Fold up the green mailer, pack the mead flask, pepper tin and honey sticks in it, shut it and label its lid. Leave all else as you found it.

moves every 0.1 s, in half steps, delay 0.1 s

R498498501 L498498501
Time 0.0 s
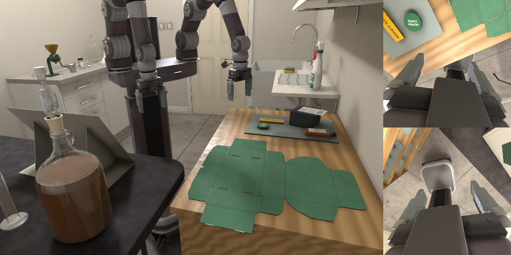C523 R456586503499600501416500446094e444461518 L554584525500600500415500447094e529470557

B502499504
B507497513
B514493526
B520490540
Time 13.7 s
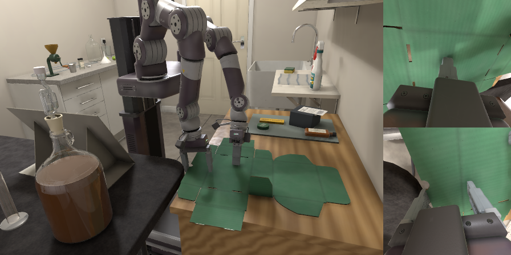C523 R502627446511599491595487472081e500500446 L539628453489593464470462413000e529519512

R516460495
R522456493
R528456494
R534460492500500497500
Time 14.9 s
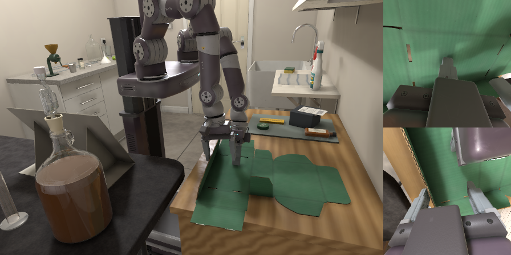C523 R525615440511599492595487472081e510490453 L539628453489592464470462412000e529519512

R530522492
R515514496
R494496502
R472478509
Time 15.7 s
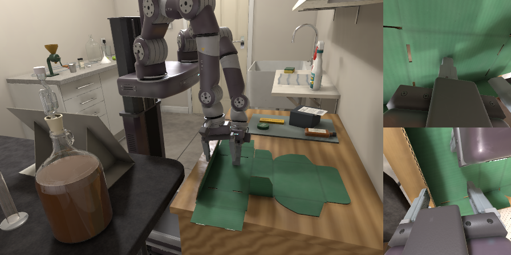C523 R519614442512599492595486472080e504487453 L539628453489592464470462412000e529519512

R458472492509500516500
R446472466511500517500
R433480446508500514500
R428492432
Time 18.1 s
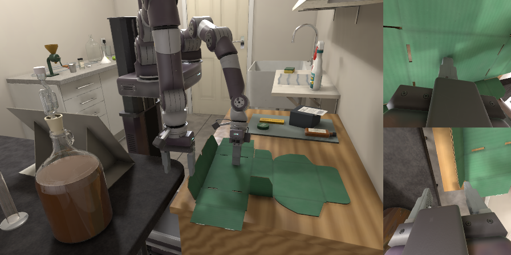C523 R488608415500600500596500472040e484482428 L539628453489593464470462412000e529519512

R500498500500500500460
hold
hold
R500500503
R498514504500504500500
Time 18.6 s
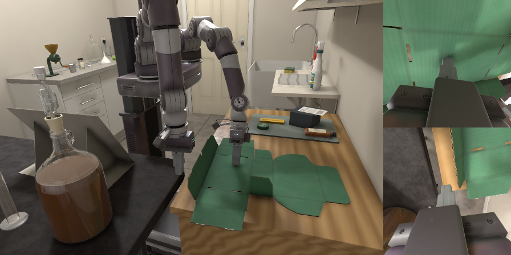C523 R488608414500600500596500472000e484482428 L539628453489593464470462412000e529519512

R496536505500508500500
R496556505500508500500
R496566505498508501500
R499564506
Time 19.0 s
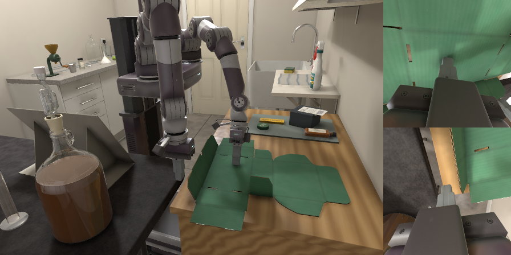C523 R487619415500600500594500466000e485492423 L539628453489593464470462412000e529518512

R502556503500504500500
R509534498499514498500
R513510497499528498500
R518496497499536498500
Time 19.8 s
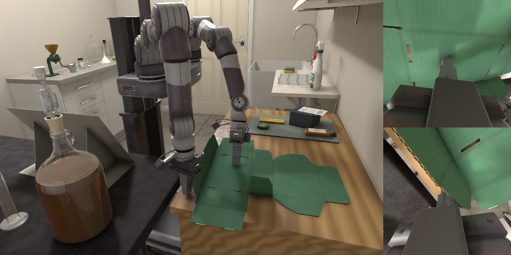C523 R495627413500600500575500434000e492500423 L539628453489593464470462412000e529519512

R557486489500538500500
R556486500500538500500
R551486511500538500500
R548488526499538498500
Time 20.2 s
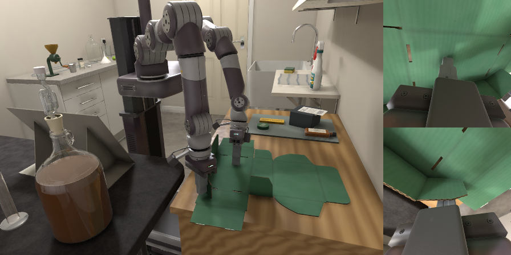C523 R507624411500600500554500416000e500499427 L539628453489593464470462412000e529519512

R544490537499540498500
R533494550502540499500
R522500559502538499500
R510508556500538500500
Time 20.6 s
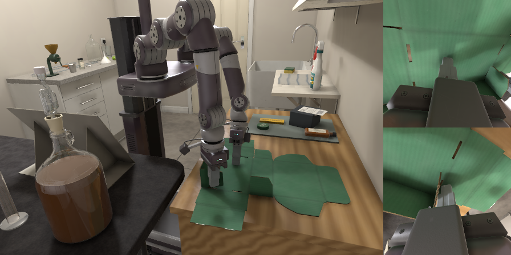C523 R515623420500600500527500404000e508497433 L539628453488593464470462412000e529519512

R502514546500538500500
R497514535500536500500
R493508523500532500500
R494504515500528500500
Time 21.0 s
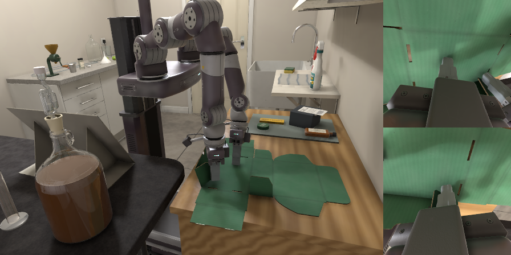C523 R515626429500600500499500400000e511499435 L539628453488593464470462412000e529519512

R493504513502528499500
R491504514502528499500
R492504516500528500500
R491504517500520500500
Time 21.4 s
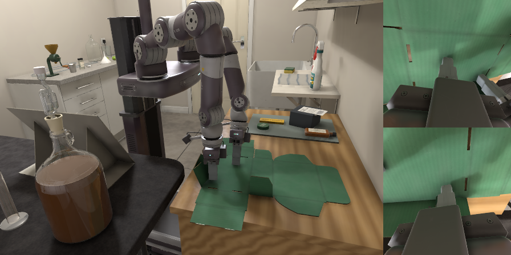C523 R514627432500600500478500403000e512500435 L539628453489593464470462412000e529519512

R488504514
hold
R495500504
R510498497
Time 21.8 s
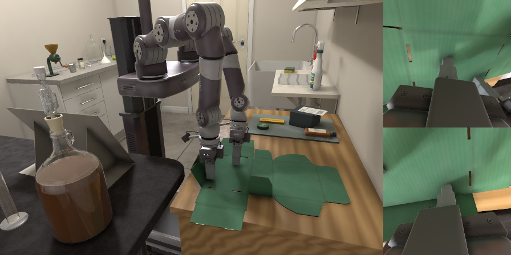C523 R512628434500600500472500404000e512500435 L539628453488593464470462413000e529519512

R531498491
R549494488
R556490490
R555488493
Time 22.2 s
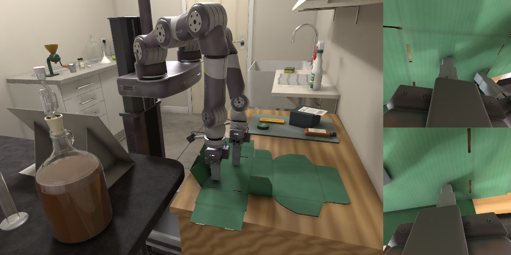C523 R520627432500600500472500404000e515500438 L539628453488593464470462412000e529519512

R552490495
R540498497 L499498516501498502500
R524512499 L506482531503494500500
R511518501 L510474556508494497500
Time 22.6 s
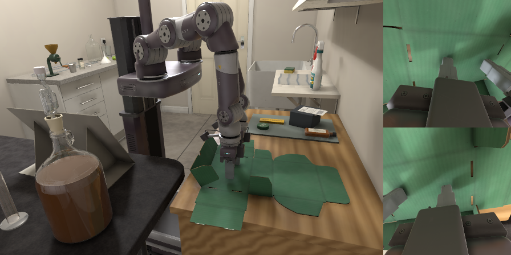C523 R530627430500600500472500404000e519502441 L539627455488593464471463412000e529516513

R501520502 L511472580514496495500
R497514502 L507480598521498494500
L505490605525500493500
L505494605527500492500
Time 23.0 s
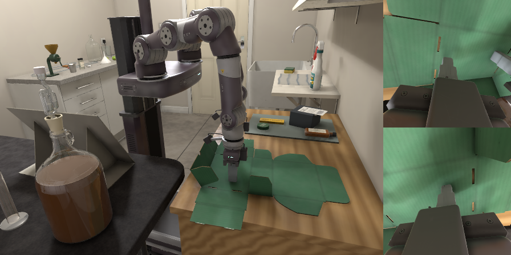C523 R531629430500600499472499404000e520504441 L541622472493596474472473408000e531505516

L503494606527500492500
L491496603525500493500
L477496598524500495500
L452494582519500495500
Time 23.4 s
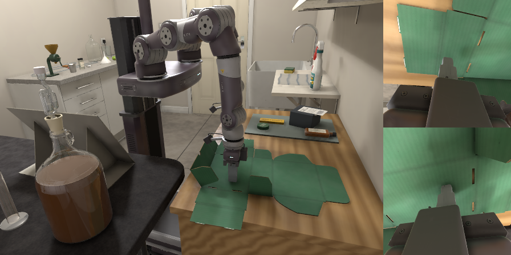C523 R531629430500600500472500404000e520504441 L540621494498600492472492404000e532497516

L428494560512500496500
L416496539506500498500
Re499512498 L417498526504500499500e440492478
L431498518e447496483
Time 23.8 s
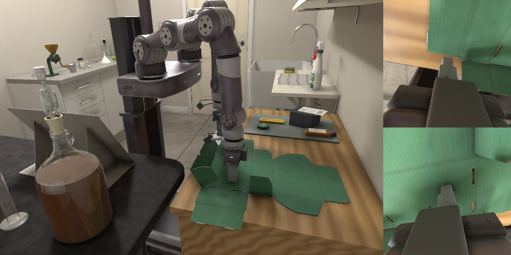C523 R531629430500600500472500404000e520504441 L525621505501600499472499404000e520494512

L446496511e456496491
L466496506
hold
hold
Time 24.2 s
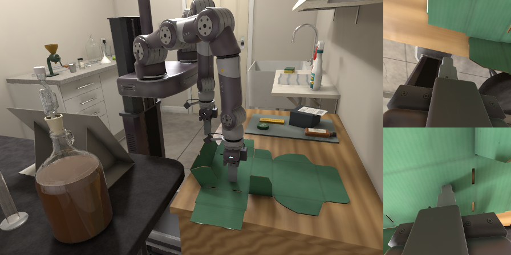C523 R531629430500600500472500404000e520504441 L515620507501600500472500404000e513494511

hold
L500500500
L497504500
L496514498
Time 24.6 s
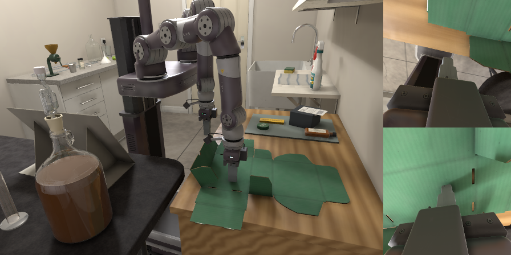C523 R531629430500600500472500404000e520504441 L515620507500600500472500404000e513494510

L494524492
L490530477
L489526463
L489514456
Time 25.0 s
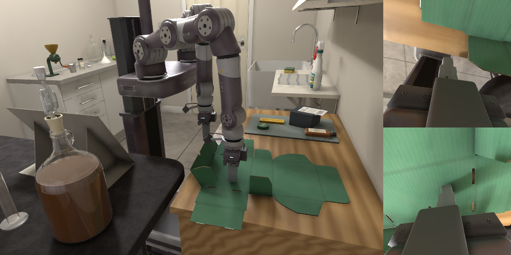C523 R531629430500600500472500404000e520504441 L513626503500600500472500404000e511500508

L490502454
L494498462
L497498472
L505500484
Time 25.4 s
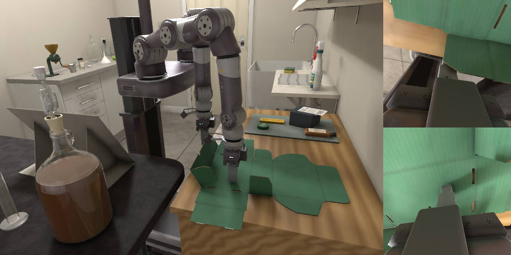C523 R531629430500600500472500404000e520504441 L511627494500600500472500404000e509502506

L515498493
L519498495
L521496494
L521494494
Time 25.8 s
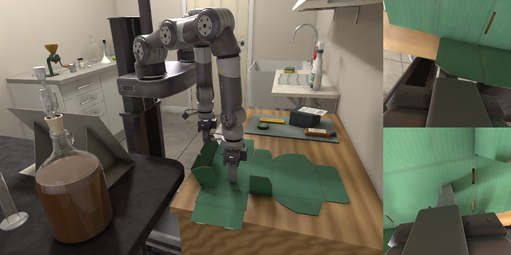C523 R531629430500600500472500404000e520504441 L514627492500600500472500404000e512502507

L528492494
L540494492
L550494492
L551490488
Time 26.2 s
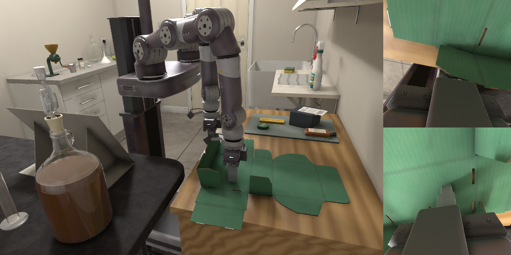C523 R531629430500600500472500404000e520504441 L522625491500600500471500404000e518501508

L547488479
L540488467
L533488454
L520490444
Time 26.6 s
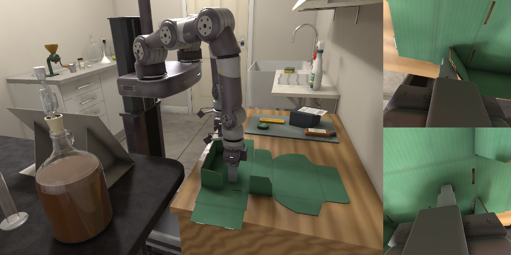C523 R531629430500600500472500404000e520504441 L531623485500600500472500404000e523502509

L508492441
L497498447
L488504454
L478510459
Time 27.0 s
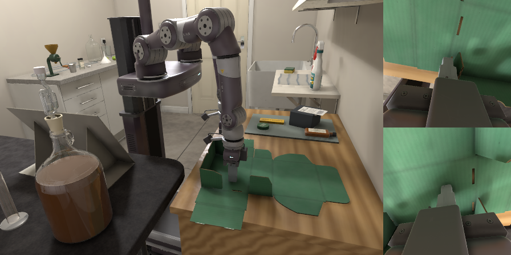C523 R531629430500600500472500404000e520504441 L533622473500600501472501404000e521507507

L470516465498500501500
L462518471
L463516478
L473510488
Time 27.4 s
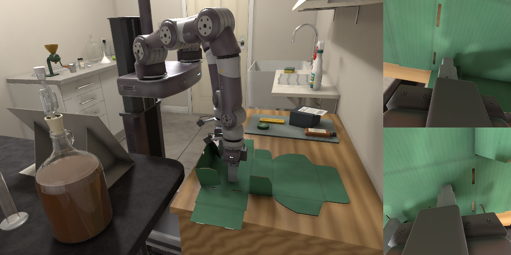C523 R531629430500600500472500404000e520504441 L526626465500600500471500404000e516513504

L482506496
hold
L503498500
L525496496
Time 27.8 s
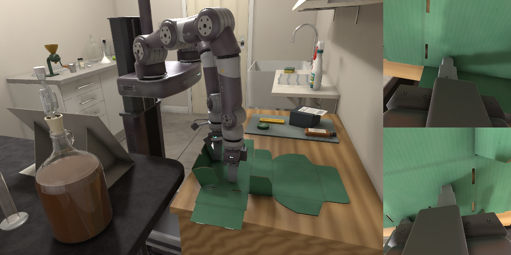C523 R531629430500600500472500404000e520504441 L523627464500600500472500404000e515513504

L547496492
L564492494
L572488502
L579486518499500496500
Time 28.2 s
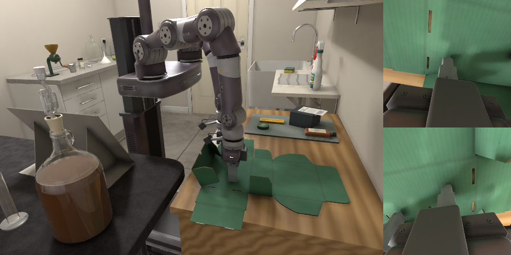C523 R531629430500600500472500404000e520504441 L534626463500600500472500404000e523515506

L578486539498500494500
L561490564498500491500
L548492582497500490500
L541494587497500490500
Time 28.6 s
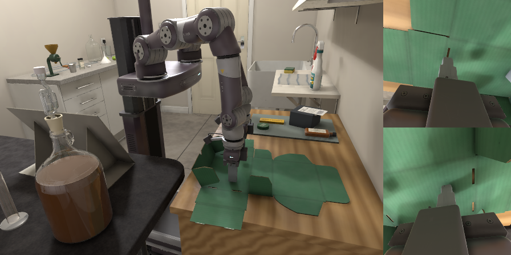C523 R531629430500600500472500404000e520504441 L549624473504600498472500404000e531508511

L546494583499500488500
L560494562500500490500
L572496535500500493500
L573500507499500496500
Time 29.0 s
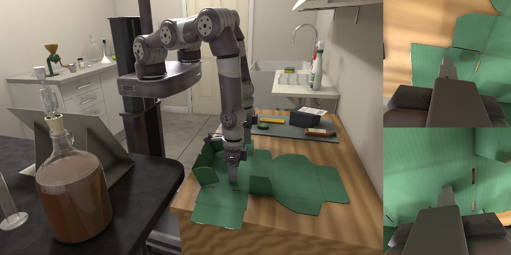C523 R531629430500600500472500404000e520504441 L561622488511599496471500404000e540503517

L560506487
L536518485
L515528493
L504528499
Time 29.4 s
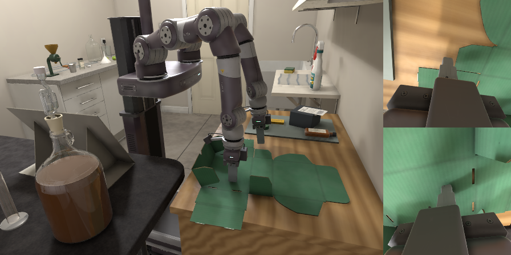C523 R531629430500600500472500404000e519503441 L572625487512599496471500404000e544510518

L500522500
L498512501
hold
hold
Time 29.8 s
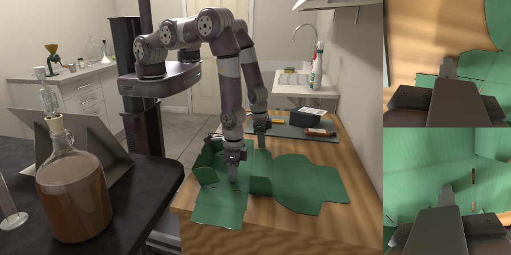C523 R531629430500600500472500404000e520504441 L572628487513599496471500404000e545512518

L497506490
L494504479
L493504475
L494504482
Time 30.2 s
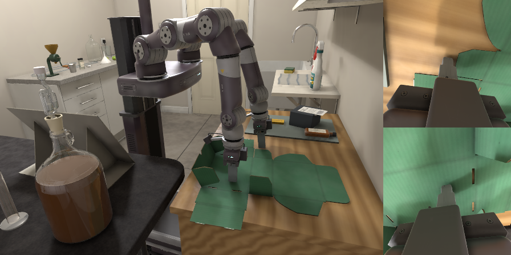C523 R531629430500600499472499404000e520504441 L572628485512599497471501404000e543513516

L496500488
L497492492
L496484495
L497478492
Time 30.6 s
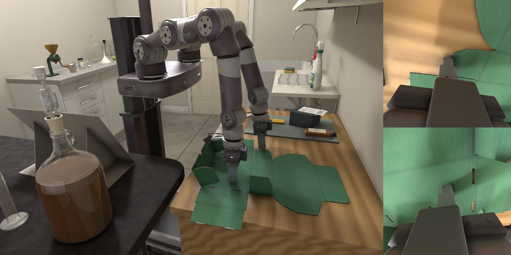C523 R531629430500600500472499404000e519504441 L572628483513599497471501404000e543512516

L496474491
L495468486
L493462480
L489460473
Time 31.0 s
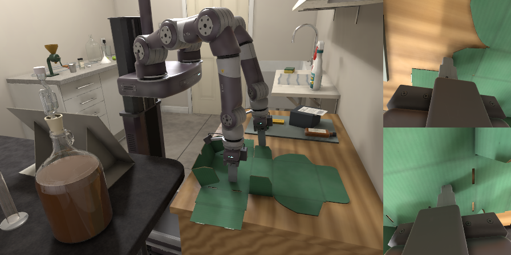C523 R531629430500600499472499404000e519504441 L571622482513599497471501404000e542507516

L487466467
L486474463
L486488458
L486500455
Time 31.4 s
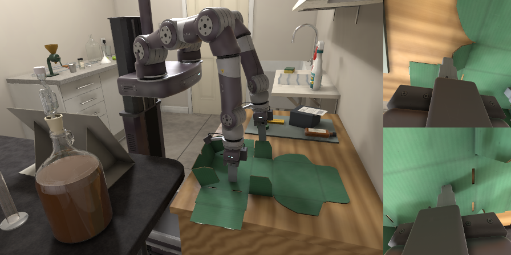C523 R531629430500600499472499404000e520504441 L569615476513599497471501404000e538505515

L483500452
L483500448
L484506449
L486514453
